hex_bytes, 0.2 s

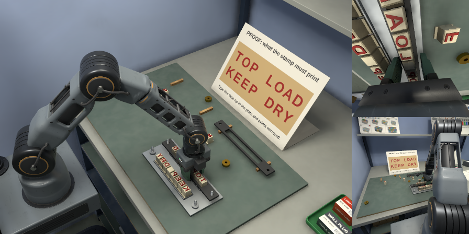R 51 1030 835, 0 100 1, 85 0 53, 45. Base. Camera 1070, 0 69 73, 100 0 0

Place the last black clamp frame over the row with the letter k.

80B8237208017FF88F854800800800
